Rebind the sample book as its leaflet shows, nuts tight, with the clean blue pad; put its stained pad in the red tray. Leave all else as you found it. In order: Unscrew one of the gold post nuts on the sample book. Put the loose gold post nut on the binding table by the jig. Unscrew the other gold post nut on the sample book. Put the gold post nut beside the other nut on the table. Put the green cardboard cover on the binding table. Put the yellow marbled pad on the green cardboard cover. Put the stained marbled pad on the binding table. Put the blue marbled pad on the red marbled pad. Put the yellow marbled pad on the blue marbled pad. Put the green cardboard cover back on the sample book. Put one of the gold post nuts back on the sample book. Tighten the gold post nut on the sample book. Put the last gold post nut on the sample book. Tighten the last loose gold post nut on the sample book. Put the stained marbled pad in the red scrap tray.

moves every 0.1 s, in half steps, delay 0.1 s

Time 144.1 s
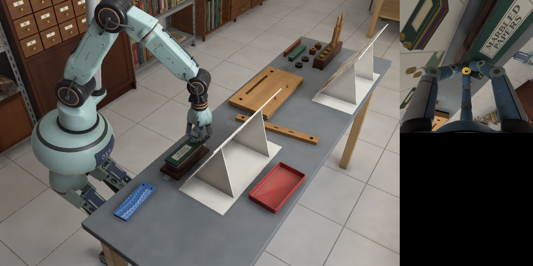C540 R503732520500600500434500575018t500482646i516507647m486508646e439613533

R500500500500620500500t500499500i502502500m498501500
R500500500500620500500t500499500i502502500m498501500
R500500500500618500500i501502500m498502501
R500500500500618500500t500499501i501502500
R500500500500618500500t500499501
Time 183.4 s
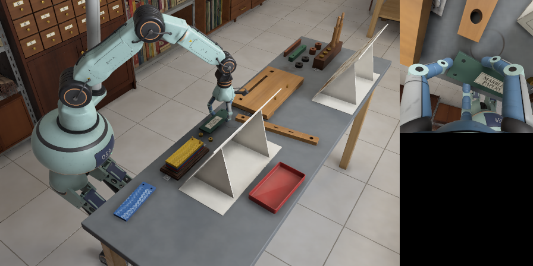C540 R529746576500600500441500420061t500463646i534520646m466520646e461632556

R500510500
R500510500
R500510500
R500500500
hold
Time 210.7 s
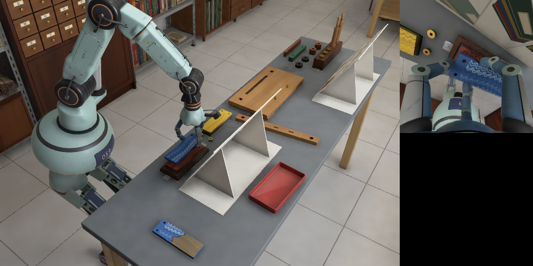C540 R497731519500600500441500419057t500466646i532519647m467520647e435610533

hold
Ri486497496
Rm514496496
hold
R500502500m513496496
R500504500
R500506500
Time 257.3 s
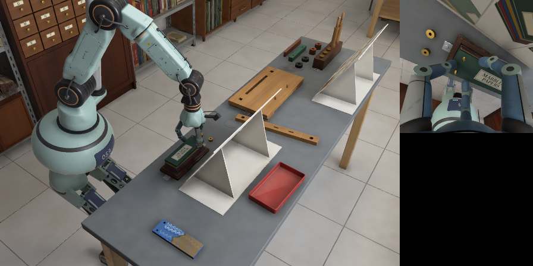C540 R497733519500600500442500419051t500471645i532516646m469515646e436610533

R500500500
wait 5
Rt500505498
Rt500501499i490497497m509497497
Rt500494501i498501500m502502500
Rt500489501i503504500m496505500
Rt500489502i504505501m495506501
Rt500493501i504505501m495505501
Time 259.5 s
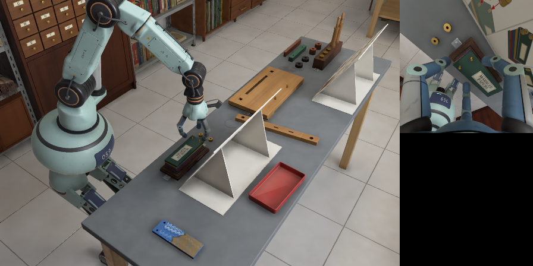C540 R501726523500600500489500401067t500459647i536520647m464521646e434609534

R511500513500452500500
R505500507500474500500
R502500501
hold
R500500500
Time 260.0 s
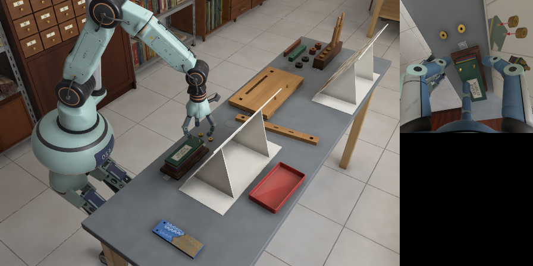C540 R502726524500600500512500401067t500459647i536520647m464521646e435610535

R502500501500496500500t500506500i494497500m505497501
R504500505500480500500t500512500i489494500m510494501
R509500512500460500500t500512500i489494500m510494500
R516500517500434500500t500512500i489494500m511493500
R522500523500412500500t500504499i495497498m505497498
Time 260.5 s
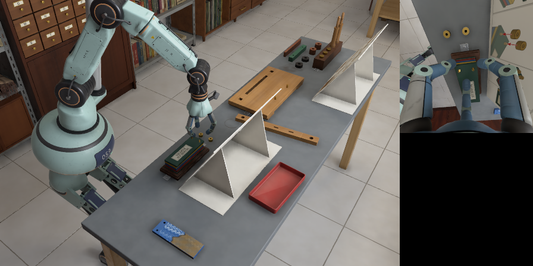C540 R504726526500600500541500409041t500472647i525514647m475515647e436610535

R524500527500402500500t500504500i496498500m504498500
R524500527500398500500t500503499i496498499m504498499
R524500527501396498500t500507498i492495497m508495497
R522504526501396498500t500502499i498499499m502499499
R524520527498400499500t500498501i502501501m498501501
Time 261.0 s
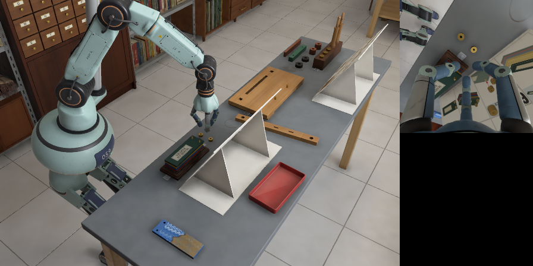C540 R510726533500600500596500472025t500479645i517510645m482510645e439612537

R522542523498410499500
R517560516500438500500t500498501
R508564507500470500500
R502546501500490500500
R500524500
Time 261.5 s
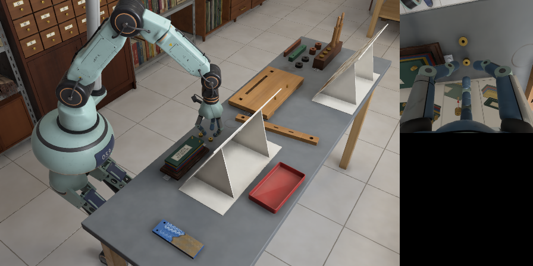C540 R514740537500600500596500529032t500476647i521512646m479512646e449619538

R500508500
hold
hold
R500514500t500502499i498499499m502499499
R501528498t500505498i493496497m506496497
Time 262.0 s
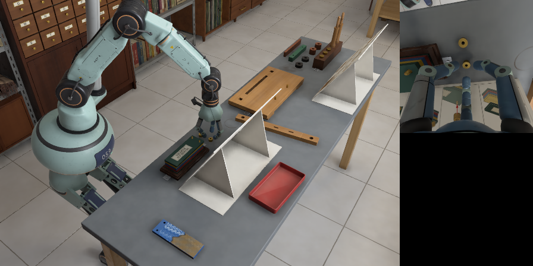C540 R514742537500600500596500529031t500476646i520512646m479512646e450620538

R501530498t500501500i498499500m502499500
R500520500t500503499i495497498m505497498
R500510500t500507498i492496497m508496497
Rt500500501i500500501m500500501
Rt500502500i497499500m502499500
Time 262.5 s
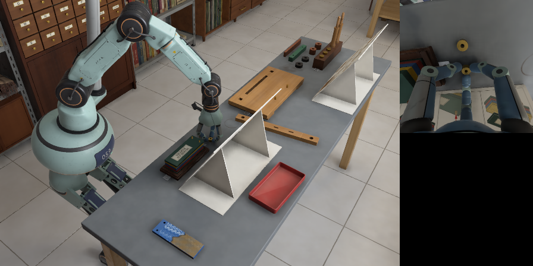C540 R514747537500600500596500528016t500483645i513507644m487508644e452623538

Rt500495502i507504503m494503503
Rt500502501i499499502m501500502
R500502500t500503501
Rm503498500
Rt500505500i496498500m504497500
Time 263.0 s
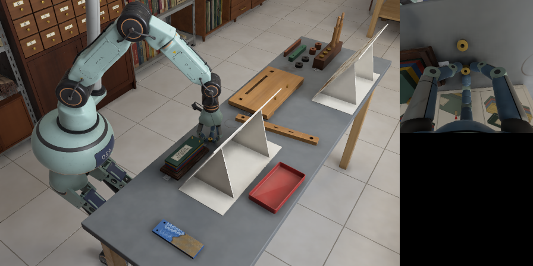C540 R514747537500600500596500528016t500484647i514508647m486509647e452623538

R500498500t500503499i496498498m504498498
R500482500t500506497i491495495m508495496
R499460502t500509495i487493492m512493492
R499436502i488493493m512493493
R498422499500494500500i489494494
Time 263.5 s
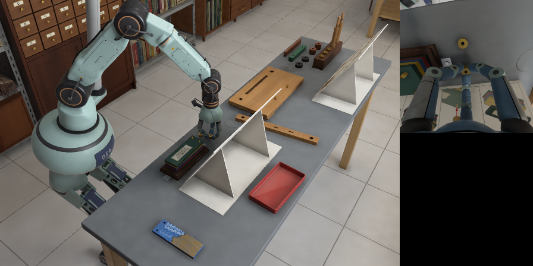C540 R514739537500600500596500528012t500486646i512506646m487507646e448619538

R495418493500470500500
R491426486500442500500
R487454482500418500500
R484484480500404500500
R485498478499398502500
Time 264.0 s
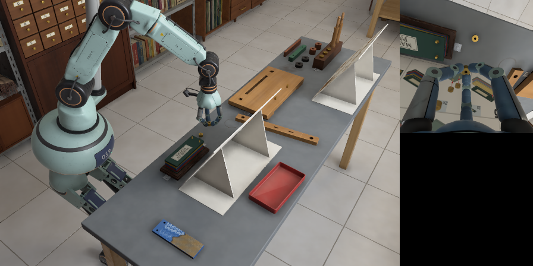C540 R511724534501600500565499576012t500486646i512506646m487507646e439612538

R486500476497396501500
R483500477497396501500
R483500477500394500500
R484500475500394500500
R483500477498396499500
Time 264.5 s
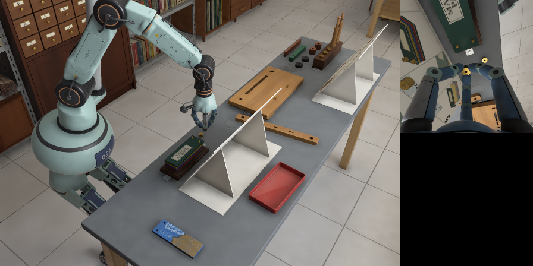C540 R507724527500600500473500596012t500486646i512506646m487507646e437611536

R483500477497396501500
R485502478497400501500
R487506482500410500500
R490510485500430500500
R495510493500460500500
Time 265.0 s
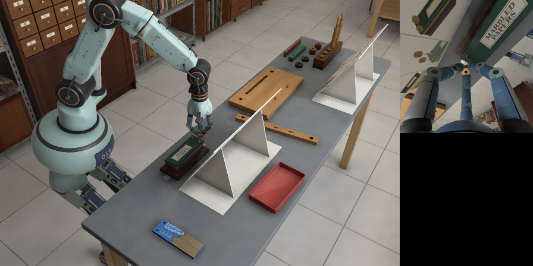C540 R503725522500600500410500543012t500486646i512506646m487507646e435610534

R499510497
hold
R500502500
hold
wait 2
R499510490
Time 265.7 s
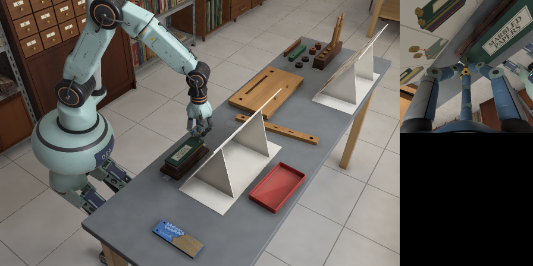C540 R503726522500600500408500538012t500486646i512506646m487507646e435610534

R499518481
R500520487
R501516494i489496495m511493494
hold
hold
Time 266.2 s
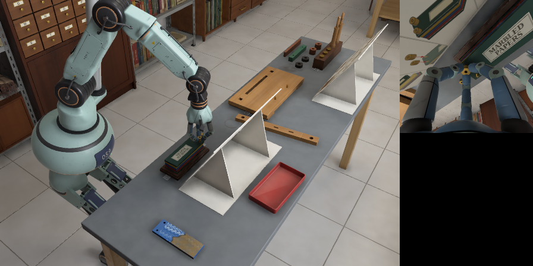C540 R503730519500600500408500538012t500486646i512507646m487507646e438612533

hold
R500502500
R500504500500498500500
R500504500
R500504500
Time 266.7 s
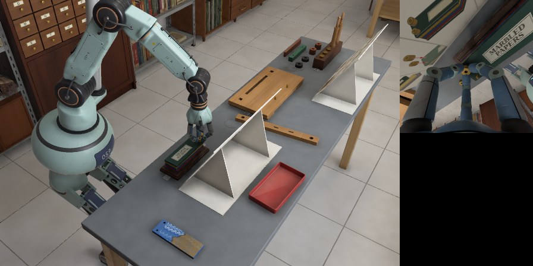C540 R503731519500600500407500538012t500486646i511507646m487507646e438612532

R500506500
R500506500i490494494
R500506500
R500500500
hold
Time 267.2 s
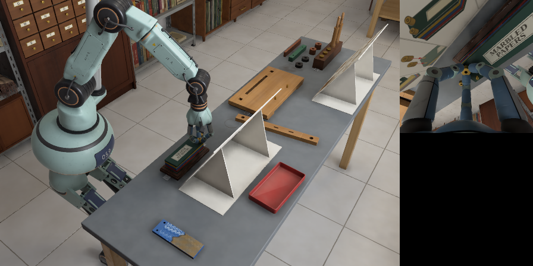C540 R503732519500600500407500538012t500486646i511506646m487507646e438612532

hold
hold
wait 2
R499500502500548500500
R499500502500594500500
R499500502500610500500
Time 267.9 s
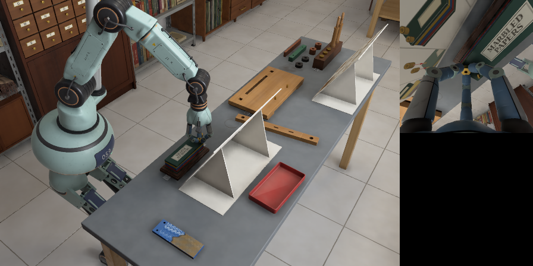C540 R503732519500600500426500567012t500486646i512506646m487508646e438612532

R501500503500612500500
R502500501502614501500
R502500501502614501500
R502500501500612500500i489496495
R502500501500612500500
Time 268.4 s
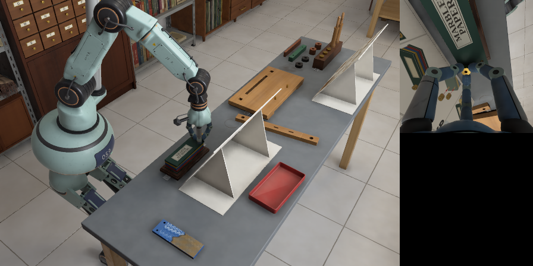C540 R503732519500600500521500598012t500486646i512506646m488508646e438612533

R502500501500612500500
R502502501502612501500
R502500501503614499500
R503500499500614500500
R503502499500612500500
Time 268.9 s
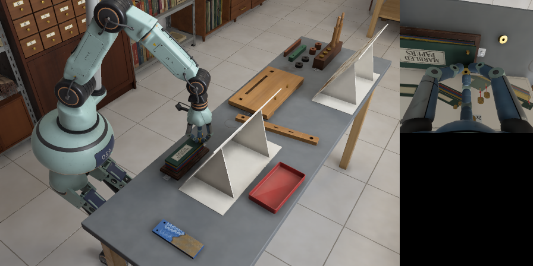C540 R503732519500600500595500530012t500486646i512506646m488508646e439612533

R501502498500612500500
R501500498501612498500
R501500498500612500500
R501500498502614501500
R501502498502614501500
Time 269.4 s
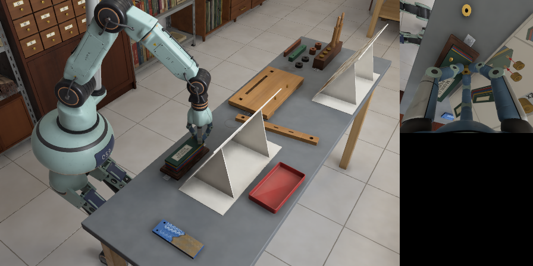C540 R504732519500600500573500432012t500486646i512506646m488508646e439613532

R501502498501612498500m510492493
R498500499500614500500
R498500499500612500500
R499502497500612500500
R498500499500614500500
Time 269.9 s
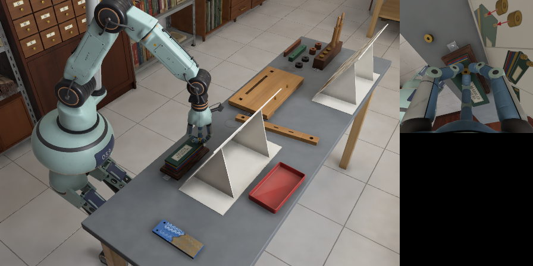C540 R504732519500600500477500403012t500486646i512506646m488507645e439612532

R498500499500614500500
R498500499500614500500
R498500499500612500500
R500502500500612500500
R499500502500604500500
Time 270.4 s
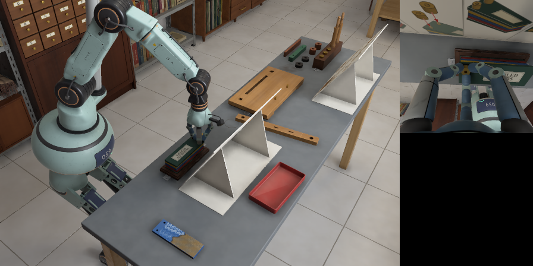C540 R503732519500600500404500473012t500486646i511506646m487507645e439612532

R499500502501566498500
hold
R500500500500504500500
hold
hold
R502500501500488500500t500506497i492497496m508494496
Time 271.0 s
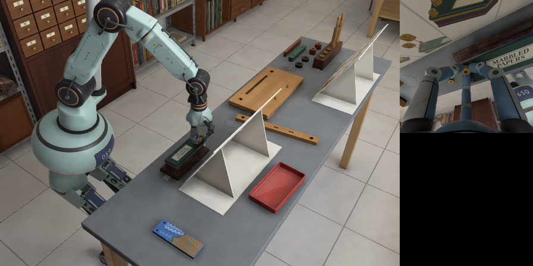C540 R503732519501600500400501502012t500486646i511506646m487507645e438612532

R501500503500472500500t500502499i497499499m503498499
R501500503500436500500t500499500i501500500m499501500
R502500501500400500500t500497500i503501500m498502500
R500502500500384500500t500496500i504501500m497502500
R500500500500380500500i503501500
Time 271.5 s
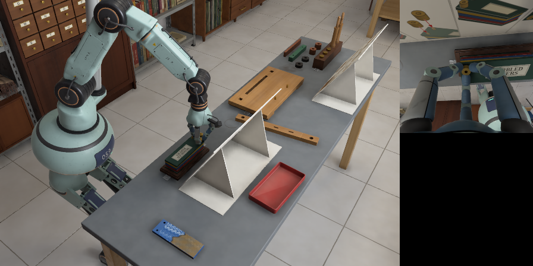C540 R504732519501600500415501447017t500483646i514508646m485508646e438612532

R500500500498382499500i503502500
R500500500498382499500t500499500i503502500m499501500
R500500500499380502500t500499500
R500500500499380502500m499501500
R500500500500380500500t500499500
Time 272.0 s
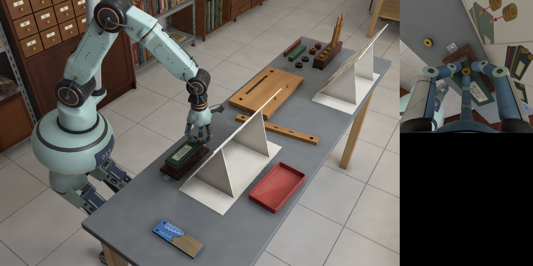C540 R503732519500600500510500400024t500480646i518510646m483510646e439612533

R500500500500382500500
R500500500500382500500
R500500500500380500500
R500500500500382500500
R500500500498380499500
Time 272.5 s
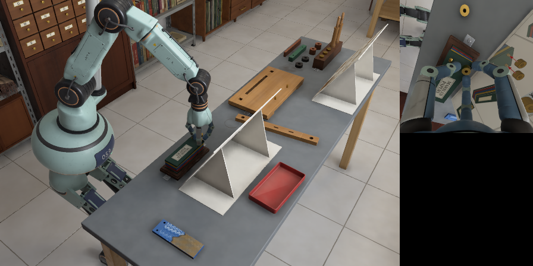C540 R503732519500600500594500465025t500480646i518510646m482510646e439612532

R500500500498382499500
R500500500500382500500
R500500500500380500500
R500500500498380499500
R500498500497380501500
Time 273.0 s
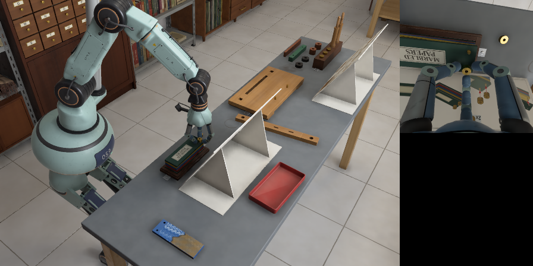C540 R503732519501600500572499569025t500480646i518510646m482510646e438612532

R500498500499382502500
R500500500500380500500
R500500500498382499500
R500500500498382499500
R500500500500380500500
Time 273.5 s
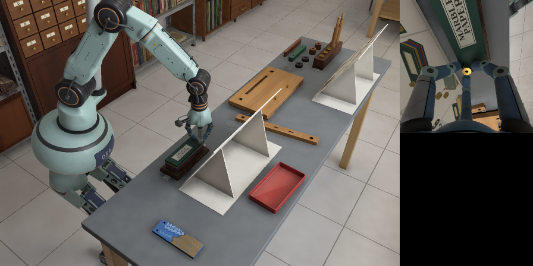C540 R503732519500600500469500595025t500480646i518510646m482510646e438612533

R500500500500382500500
R500500500498390499500
R500500500498428499500
hold
hold
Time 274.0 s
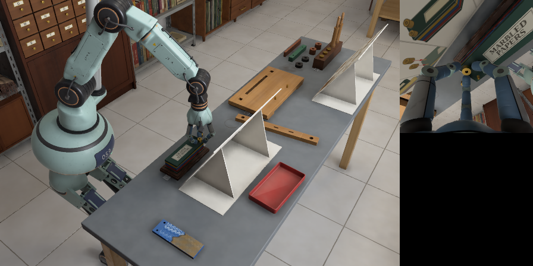C540 R503732519500600500408501538025t500480646i518510646m482510646e438612533

hold
Rt500504500i496498500m503498500
hold
Ri496498500m503498500
Rt500504500i496498500m503498500
Ri496498500m503498500
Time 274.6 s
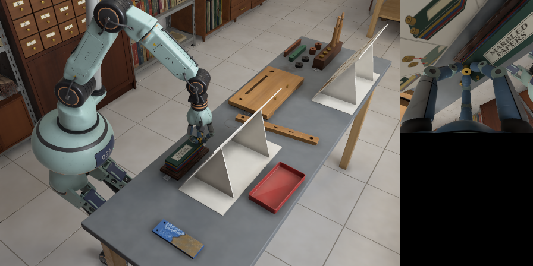C540 R503732519501600500408501538017t500483646i514508646m485508646e438612533

Rt500504500m504498500
Rt500502499i496498498m504498498
Rt500505497i492495495m508496495
Rt500508495i488493492m512493492
Rm511494494
R500500500500524500500i489494494
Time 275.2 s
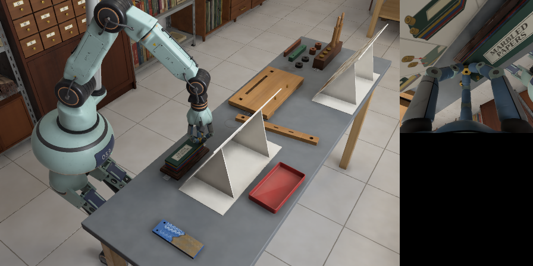C540 R503732519500600500408501539012t500486645i512506646m487507646e438612533

R500498500502570501500
R500498500502600501500
R500500500500610500500t500507497i488496494
R500500500500612500500
R500498500500614500500i488497494m509491494
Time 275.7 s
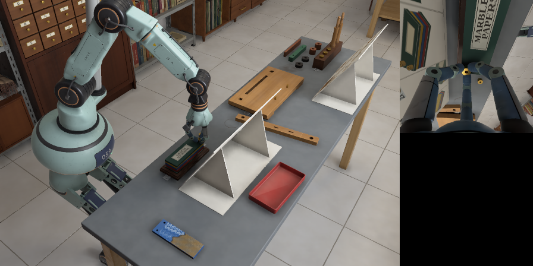C540 R503732519500600500469500595012t500486645i512505646m488509646e438612532

R500498500500614500500
R500500500502614501500
R500500500502614501500
R500498500500610500500i488498494
R500498500500612500500
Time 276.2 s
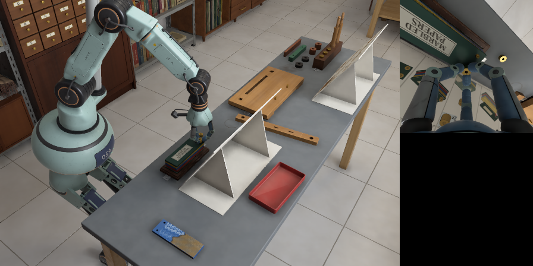C540 R503732519500600500567500574012t500486645i512505646m487508646e439612533

R501500498501614498500
R501500498501614498500
R501500498502614501500
R500500500502612501500
R499498497500612500500
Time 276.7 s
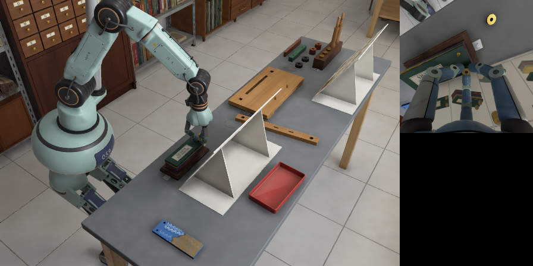C540 R503732519500600500597500477012t500486645i512506646m487508646e439612532

R499498497500612500500
R500500500500610500500i488499494m509491494
R500500500501612498500
R498500499501614498500
R498498499502612501500
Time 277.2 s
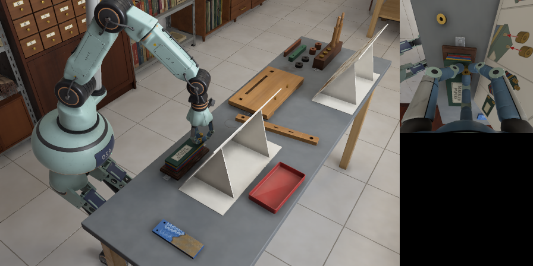C540 R504732519501600500529500404012t500486645i511506645m487507646e438612532

R498500499502614501500
R500500500500612500500
R500500500500612500500
R500500500500612500500
R500498500500612500500
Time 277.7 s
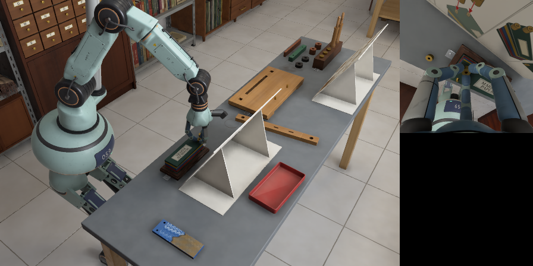C540 R503732519500600500431500427012t500486645i511507645m486507646e439613532

R500498500500614500500i490497496
R500500500500614500500
R500500500500586500500
R499500502500542500500
hold
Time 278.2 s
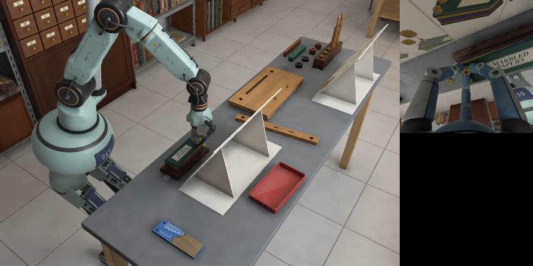C540 R503732519500600500400500500012t500486645i511507646m486507646e439612532

hold
R502500501500488500500t500505497i492498496m509494495
R502500501500472500500t500502499i497499499m503498499
R499498502500436500500t500499500i501500500m499501500
R499498502500400500500t500497500i503501500m497502500
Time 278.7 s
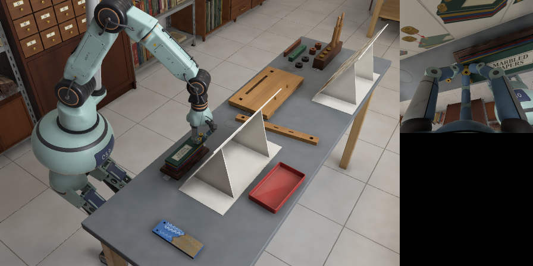C540 R503732519500600500403500476014t500485646i511508646m485507646e439612533

R500500500500384500500t500496500i504501500m497502500
R501500498500382500500
R500500500500380500500i503501500m499501500
R500500500500380500500t500499500i503502500
R500500500500380500500t500498501m500501500
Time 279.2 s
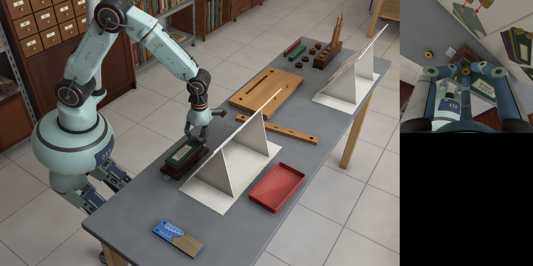C540 R503732519500600500477500403022t500481646i516510646m482509646e439612532

R500500500500380500500
R500500500500382500500
R500500500500380500500m499501500
R500500500500380500500i501500500
R500500500500382500500
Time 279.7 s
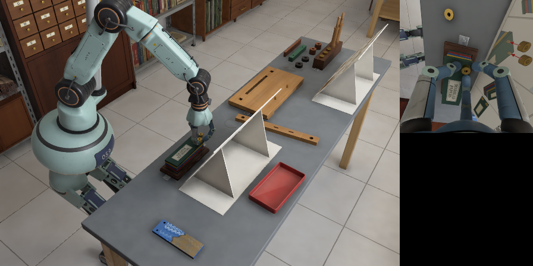C540 R503732519500600500578500437025t500480647i518511646m482510646e439612532

R500500500500382500500
R500500500500382500500
R500500500500380500500
R500500500500380500500
R500500500498382499500
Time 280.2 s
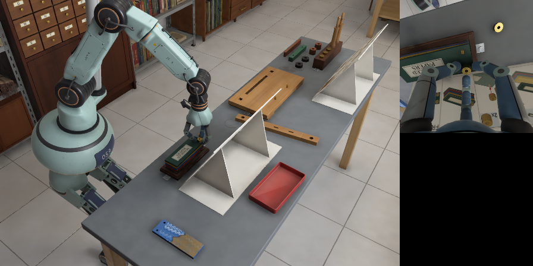C540 R503732519500600500591500542026t500480647i518511646m482510646e439612532

R500500500498382499500
R500500500500380500500
R500500500500382500500
R500500500500382500500
R500500500498380499500
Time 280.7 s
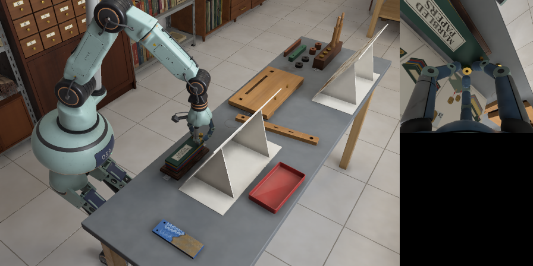C540 R503732519500600500503500600026t500480647i518511646m482510646e438612532

R500500500498378499500
R500500500500382500500
R500500500500382500500
R500500500498388499500
R500500500498428499500
